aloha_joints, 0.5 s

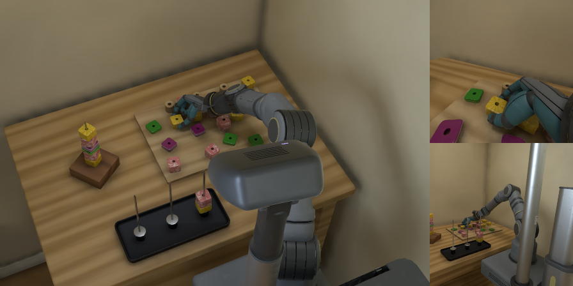R joints 26 46 20 87 61 32 -51, 619 38 30, -1 64 -77, 100 1 0, 18, tips 13 18 104, 13 58 105, 6 37 60. Torso joints 456. Base. Camera -440 434 1368, 56 -27 -79, -41 -91 2
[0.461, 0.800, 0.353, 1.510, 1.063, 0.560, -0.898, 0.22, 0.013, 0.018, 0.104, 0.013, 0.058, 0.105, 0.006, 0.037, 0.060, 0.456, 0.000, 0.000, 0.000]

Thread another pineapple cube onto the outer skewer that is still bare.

[0.408, 0.637, 0.282, 1.413, 0.895, 0.815, -0.661, 0.03, 0.013, 0.026, 0.103, 0.014, 0.051, 0.104, 0.006, 0.037, 0.056, 0.456, 0.000, 0.000, 0.000]
